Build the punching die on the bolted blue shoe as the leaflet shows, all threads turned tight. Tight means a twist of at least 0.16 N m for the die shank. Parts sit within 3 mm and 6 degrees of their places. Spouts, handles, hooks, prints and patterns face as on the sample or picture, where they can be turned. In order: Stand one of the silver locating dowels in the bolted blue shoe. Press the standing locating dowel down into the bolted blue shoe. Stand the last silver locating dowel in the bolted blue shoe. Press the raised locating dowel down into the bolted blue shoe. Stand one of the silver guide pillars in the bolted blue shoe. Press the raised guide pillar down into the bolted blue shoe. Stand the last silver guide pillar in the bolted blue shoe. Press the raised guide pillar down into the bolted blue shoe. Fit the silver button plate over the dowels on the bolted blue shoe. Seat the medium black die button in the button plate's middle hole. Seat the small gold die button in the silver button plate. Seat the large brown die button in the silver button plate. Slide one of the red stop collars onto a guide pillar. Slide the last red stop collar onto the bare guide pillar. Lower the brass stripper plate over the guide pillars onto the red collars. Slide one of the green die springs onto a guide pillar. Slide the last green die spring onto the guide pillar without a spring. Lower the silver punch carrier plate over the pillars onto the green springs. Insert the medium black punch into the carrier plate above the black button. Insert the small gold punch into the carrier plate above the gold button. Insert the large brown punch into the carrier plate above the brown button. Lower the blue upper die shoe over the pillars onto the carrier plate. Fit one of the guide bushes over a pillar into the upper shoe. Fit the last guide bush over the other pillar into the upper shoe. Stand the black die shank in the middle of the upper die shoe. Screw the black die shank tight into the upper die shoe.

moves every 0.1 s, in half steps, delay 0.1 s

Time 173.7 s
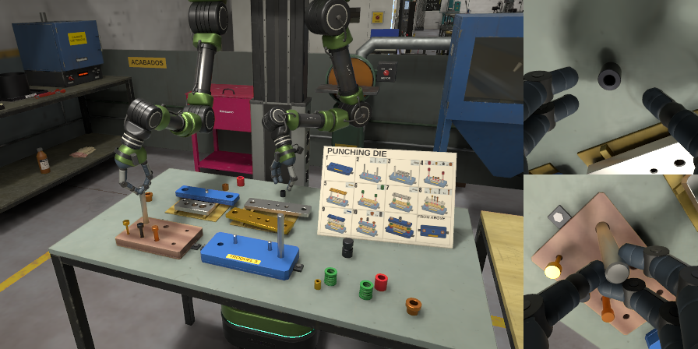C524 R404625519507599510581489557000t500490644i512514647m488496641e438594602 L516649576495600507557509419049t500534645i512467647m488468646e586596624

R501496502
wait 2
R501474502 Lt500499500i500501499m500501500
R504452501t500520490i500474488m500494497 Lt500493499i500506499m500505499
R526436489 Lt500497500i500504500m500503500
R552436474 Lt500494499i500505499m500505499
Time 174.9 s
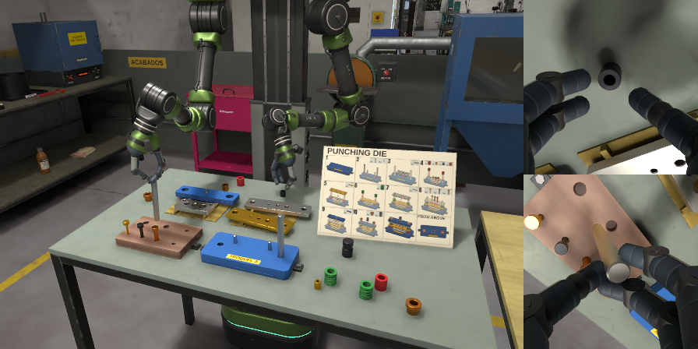C524 R420612510506599510581489557000t500490644i512515648m488496641e442589593 L516649576495600507557509419032t500524644i512475646m488475646e586596624

R621482441
R621484441
R619488441 Lm500499500
R620492443498500501500
R616496445
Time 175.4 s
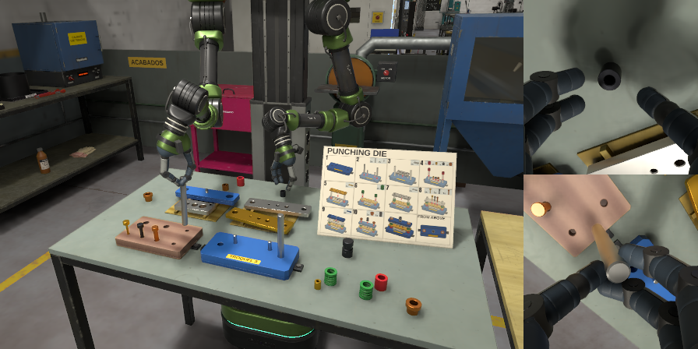C524 R445609497506599510581489557000t500490644i512515648m488496641e452582583 L516649576495600507557509419040t500529646i512472646m488473646e587596623

R605500451
R589506457t500519491i500472486
R565512468
R544514480
R523512492
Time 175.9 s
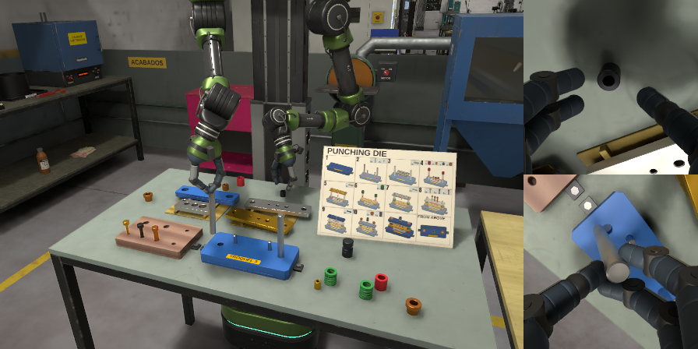C524 R465610487506599510581490557000t500490644i512514648m488496641e461574574 L516649576495600507557509419040t500529646i512472646m488472646e587596623

hold
hold
hold
hold
R499496503
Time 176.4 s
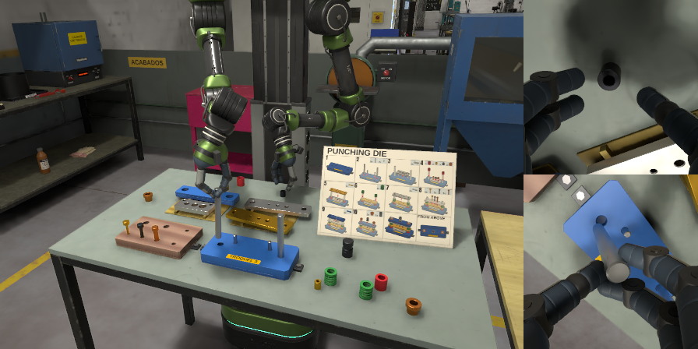C524 R468612485506599510581490557000t500490644i512514648m488496641e463573573 L516649576495600507557509419040t500529646i512472646m488472646e587596624

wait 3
R497498503
hold
hold
R497510503503500497500t500518491i500471485
R495524504507500495500
R492532503510500492500
R492530503510500492500
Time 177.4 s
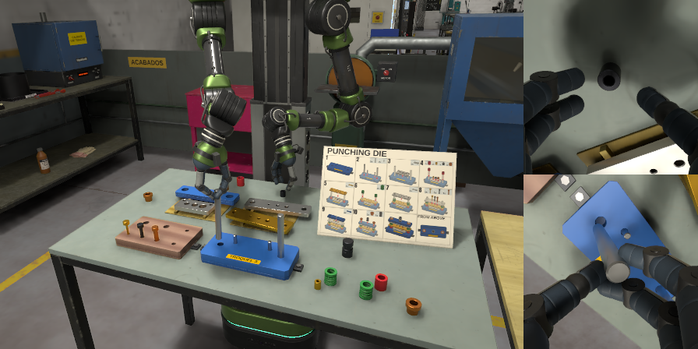C524 R468614486507599511581488557000t500490644i512514648m488496641e462573573 L516649576495600507557509419040t500529646i512472646m488472646e587596624

R494524502
R497518503
R499514503
R499512504
R498510505
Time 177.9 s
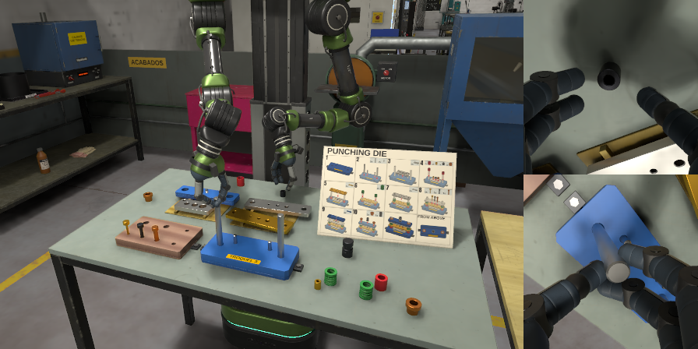C524 R467620486510598516581483556000t500490644i512514648m488496641e461572572 L516649576495600507557509419040t500529646i512472646m488472646e587596624

R498512505
R498508505
R499502503
Rt500517492i500471484
hold
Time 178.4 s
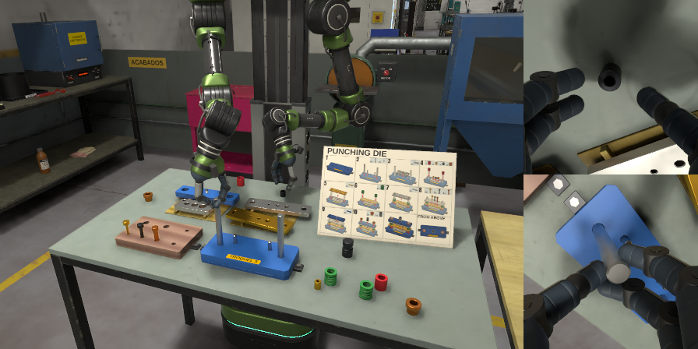C524 R467620486510598515581483556000t500490644i512514647m488496641e461571572 L516649576495600507557509419040t500529646i512472646m488472646e586596624

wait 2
Rt500513494i500477489m500496497
Rt500504498i500492497m500498499
Rt500499500i500501500m500501500
Rt500498500i500502500m500502500
Rt500497500i500503500m500504500
R499502504t500496500i500503500m500505501
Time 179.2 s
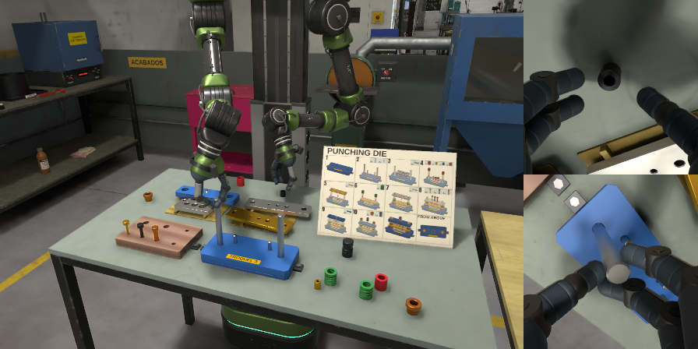C524 R467620485510598515581483556002t500488644i512516648m488497641e461571572 L516649576495600507557509419040t500529646i512472646m488472646e586596624

Rt500488501i500511499m500523504
Rt500480501i500518499m500532505
Rt500484501i500513499m500540503
Rm500521502
Ri500501500m500506501
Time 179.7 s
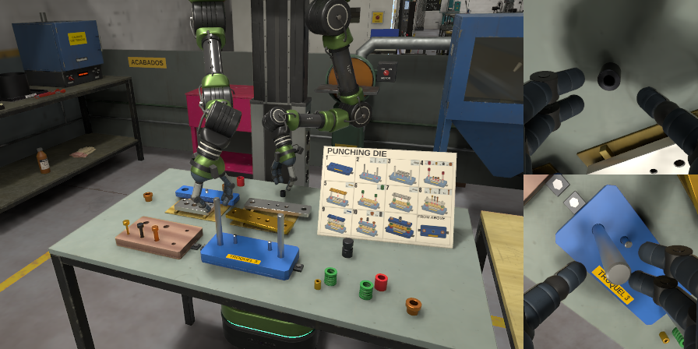C524 R467621486510598515581483556042t500470646i512531647m488527646e461572572 L516649576495600507557509419040t500529646i512472646m488472646e587596624

hold
hold
Rm500498500
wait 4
R499496503
R499482504
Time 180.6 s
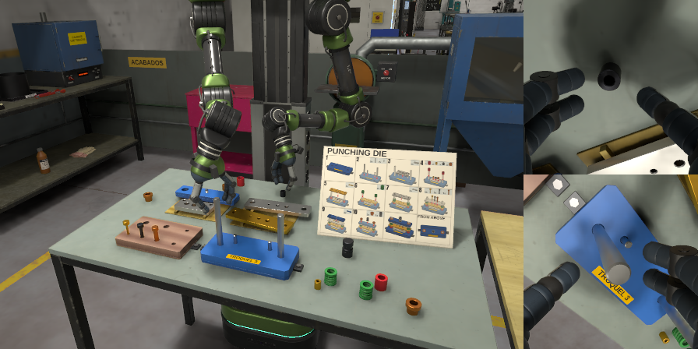C524 R467621486510598515581483556049t500467646i512533647m488533647e461572572 L516649576495600507557509419040t500529646i512472646m488472646e587596624

R502466506498500501500
R509452512493500505500
R518450519488500509500
R525462527483500513500
R529478534480500514500
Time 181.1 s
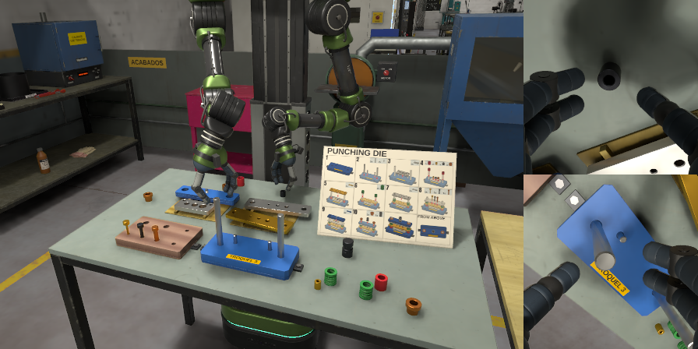C524 R469613487507599511581487557049t500467646i512533647m488533647e462573573 L516649576495600507557509419040t500529646i512472646m488472646e587596624

R528490530481500513500
R522496526484500510500
hold
R505500509
hold
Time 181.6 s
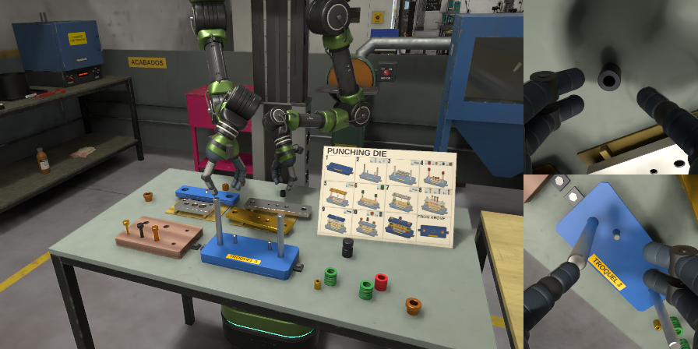C524 R474612492500600500582500558049t500467646i512533647m488533647e465580582 L516649576495600507557509419040t500529646i512472646m488472646e586596624

hold
hold
R499506504
R502512506
R502516506
R499514504
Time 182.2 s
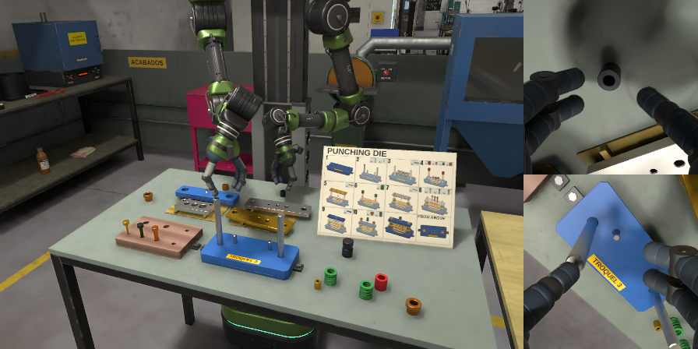C524 R474613492500600500582500558049t500467646i512533647m488533647e466580582 L516649576495600507557509419040t500529646i512472646m488472646e586596624

R499512503
R499514503
R499520504t500499500
R499524504
R499526504
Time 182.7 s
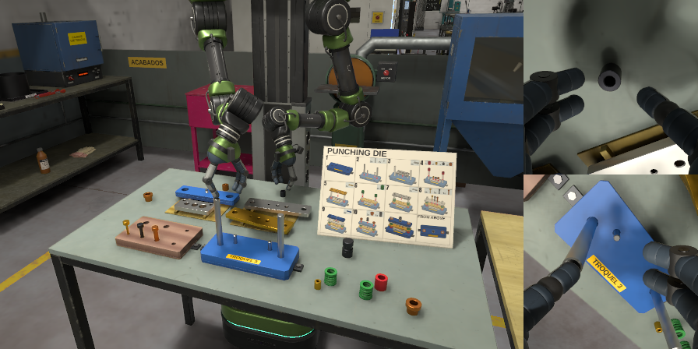C524 R474614492499600499582501558048t500467645i512533647m488533647e466581583 L516649576495600507557509419040t500529646i512472646m488472646e586596624

R498528507
R498528507t500498501
R498526507
Rt500498502
Rt500499502
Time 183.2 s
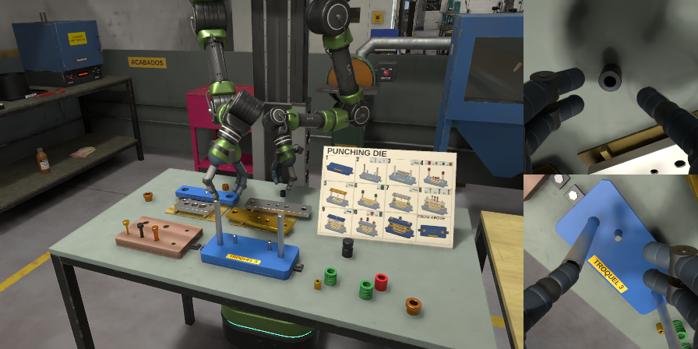C524 R474615492498600498582503558049t500466644i512533647m488533647e466581583 L516649576495600507557509419040t500529646i512472646m488472646e586596624

hold
hold
Rt500501502
R498526507t500502502
R499534509
R499540509t500503501
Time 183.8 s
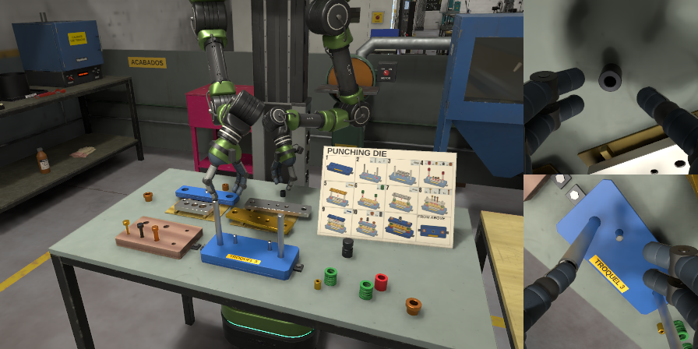C524 R474615492498600497582503558052t500464646i512533647m488533647e466581583 L516649576495600507557509419040t500529646i512472646m488472646e586596624

R501546508t500504501
R501548508
R500550506t500505501
R498550507
R499550509t500505501
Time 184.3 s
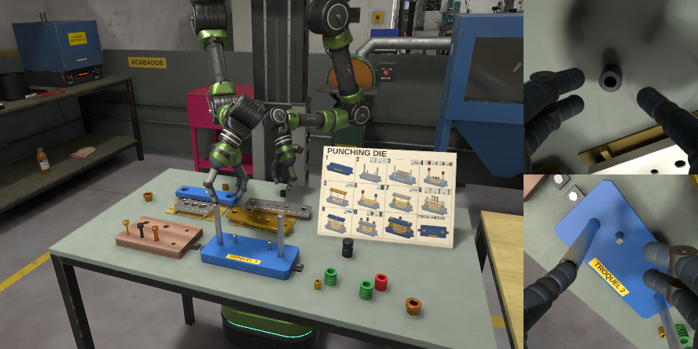C524 R474618492497600497582504558051t500465646i512533647m488533647e466582584 L516649577495600507557508418040t500529646i512472646m488472646e586596624

R499548509
Rt500503501
hold
hold
R498532507
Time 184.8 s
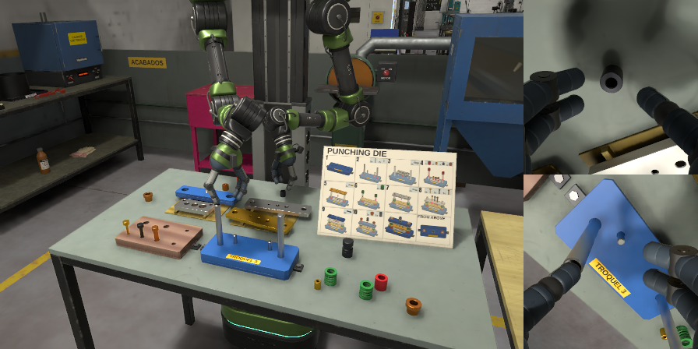C524 R474619492496600496582506557047t500468645i512533647m488533647e466582584 L516649577495600507557508418040t500529646i512472646m488472646e586596624

R498520505
R499506503t500500502
R498494501
R499494503t500499502
Rt500498501
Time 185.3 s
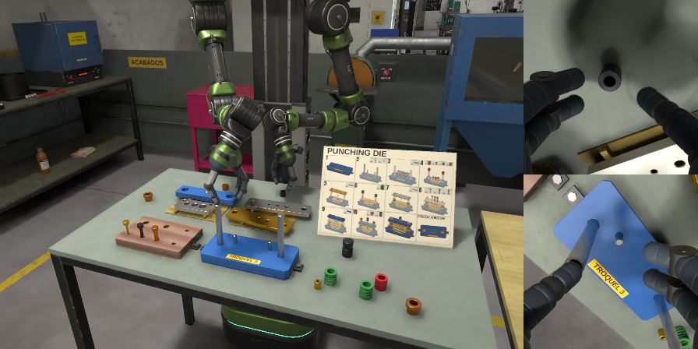C524 R474619492498600498582503558047t500469646i512533647m488533647e466582584 L516649576495600507557509419040t500529646i512472646m488472646e586596624

hold
Rt500498500
hold
Rt500499499
Rt500499499
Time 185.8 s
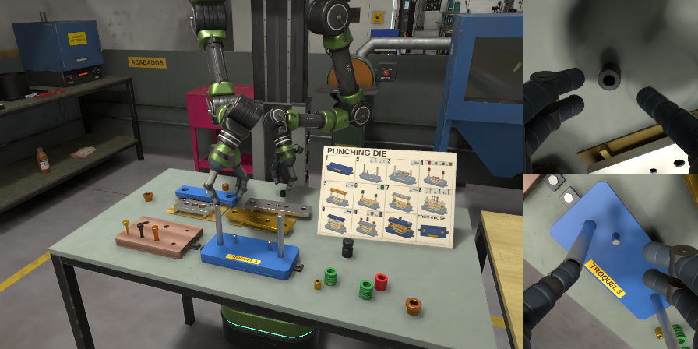C524 R474618492500600500582500558049t500467646i512533647m488533647e466581583 L516649576495600507557509419040t500529646i512472646m488472646e586596624

hold
R498500501
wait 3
R498478505t500496500i500504500m500504500
R495460510500498500500t500488500i500512500m500512500
R480464533500492500500t500485500i500516500m500516500
R461486561501484502500m500512500
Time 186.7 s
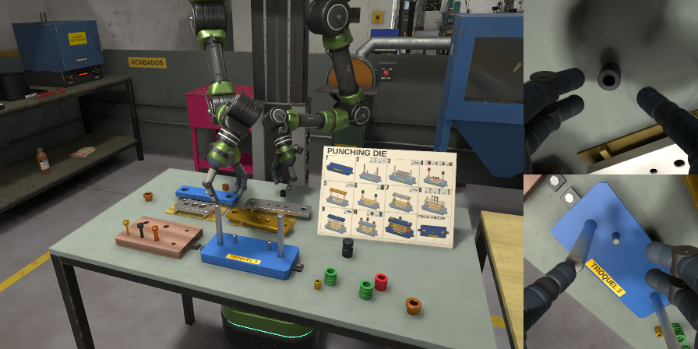C524 R474616492500600500581500558058t500462646i512536647m488536647e465581583 L516649576495600507557509419040t500529646i512472646m488472646e586596624

R445516588503478501500
R435534602503472503500
R433546608503468503500
R431552608503468503500
R433556608503466503500
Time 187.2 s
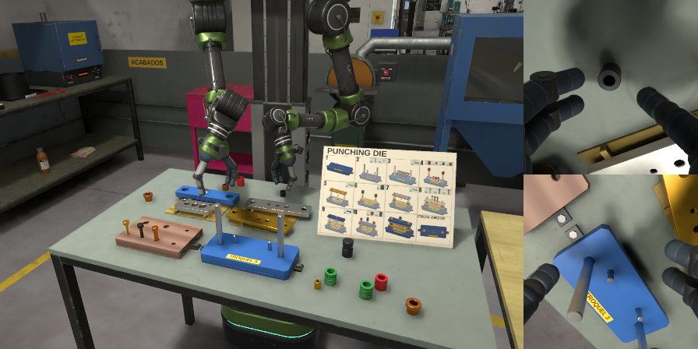C524 R464618508499600501572500570081t500451646i512549647m488548647e459592598 L516649576495600507557509419040t500529646i512472646m488472646e587596624

R433560608503466503500
R434562605501466504500
R436564604501468504500
R437566602501468504500
R440568599501468504500
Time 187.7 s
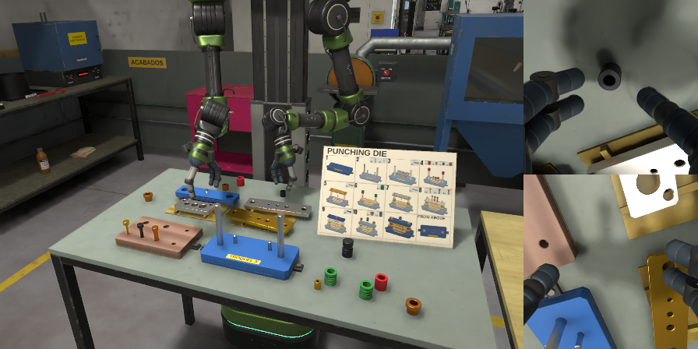C524 R450630529496600502553500585081t500451646i512549647m488548647e451601625 L516649576495600507557509419040t500529646i512472646m488472646e586596624

R447566588501472502500
R457560573501476502500
R469550554501484502500
R479540535501490502500
R490526519
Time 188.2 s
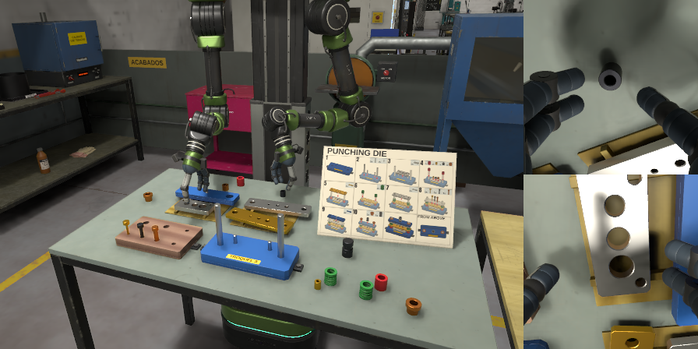C524 R440643546494600502536500593081t500451646i512549647m488548647e449603646 L516649576495600507557509419040t500529646i512472646m488472646e586596624

hold
hold
hold
hold
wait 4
R503498501
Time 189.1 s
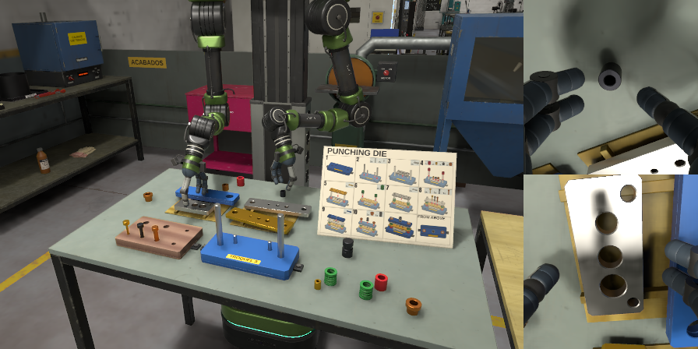C524 R438647548493600502534500594081t500451646i512549647m488548647e449602649 L516649576495600507557509419040t500529646i512472646m488472646e586596624

hold
hold
hold
R498510501t500503500i500496500m500496500
R498520501t500504500
R498528501t500504500i500495500m500496500
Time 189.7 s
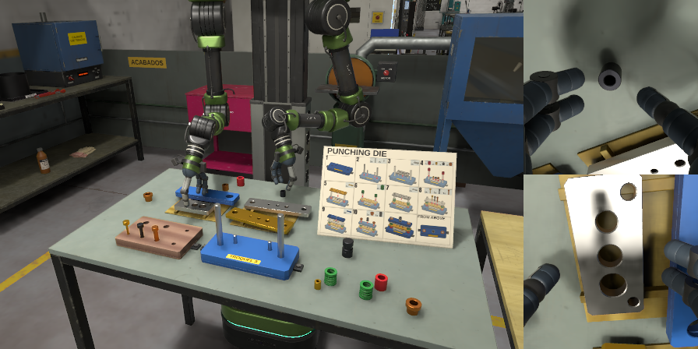C524 R438647548493600502534500594078t500452646i512547647m488547647e449602649 L516649576495600507557509419040t500529646i512472646m488472646e586596624

R499532503t500504500i500495500m500495500
R501530502t500505500i500495500m500495500
R501526502i500495500m500495500
R501520502t500505500i500495500m500495500
R500514500t500505500i500495500m500495500
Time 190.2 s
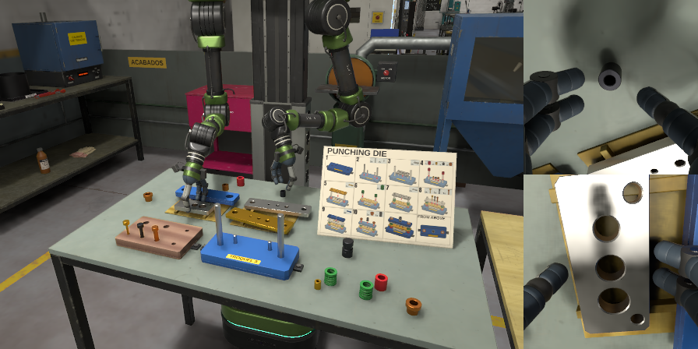C524 R438653548493600503534500594065t500458646i512540647m488540647e449602649 L516649576495600507557509419040t500529646i512472646m488472646e586596624

Rt500505500i500495500m500495500
Rt500505500i500495500m500495500
Rt500501500i500499500m500499500
Rt500513497i500490498m500490498
Rt500526493i500480496m500480496
Rt500534488i500473493m500473493
R501496502m500473493
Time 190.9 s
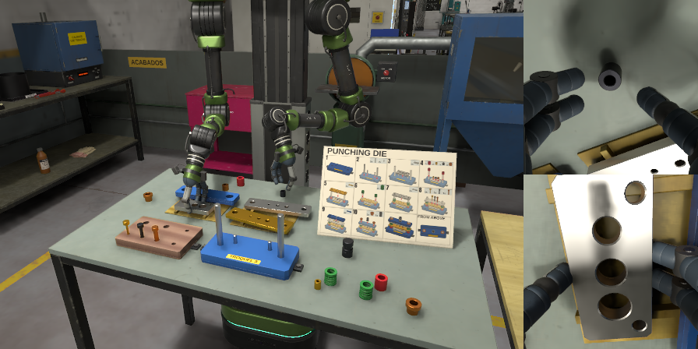C524 R438655548493600503534500594055t500465645i512536646m488536647e449602649 L516649576495600507557509419040t500529646i512472646m488472646e586596624

R501492502t500533488i500471492m500471492
R501484504
R501476502
R505464502498498501500
R516452503500496500500
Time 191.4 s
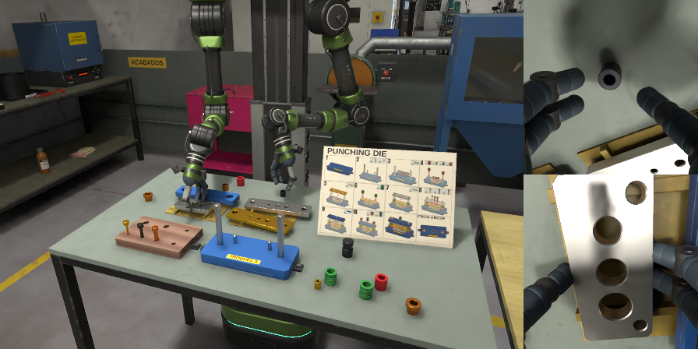C524 R438653548493600503534500594054t500465645i512536646m488536647e449602650 L516649576495600507557509419040t500529646i512472646m488472646e586596624

R535438502500486500500
R560432501500474500500
R585432499500462500500
R604434494500456500500
R616438485499456498500
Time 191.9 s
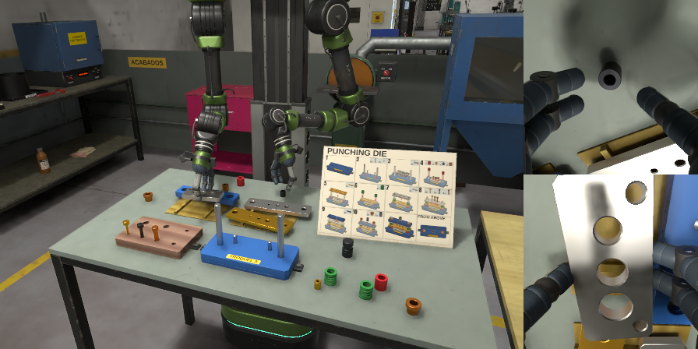C524 R448642548493600502519500598054t500465645i512536646m488536647e448602649 L516649576495600507557509419040t500529646i512472646m488472646e586596624

R623440474500460494500
R624442461500466494500
R624446448500470494500
R618450433499476496500
R611456419499480498500
